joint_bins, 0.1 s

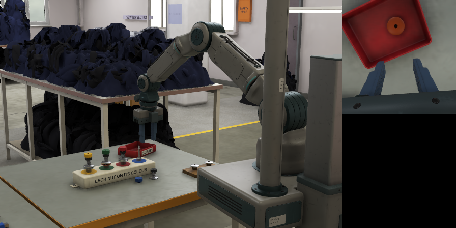R joints -10 53 5 74 -6 49 6, 687 139 890, 7 0 -100, 18 -98 1, 42. Torso joints 545. Base. Camera -987 896 1373, 87 -45 -21, -46 -89 0

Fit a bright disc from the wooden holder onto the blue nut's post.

128 119 128 147 128 119 129 98 128 128 128 128
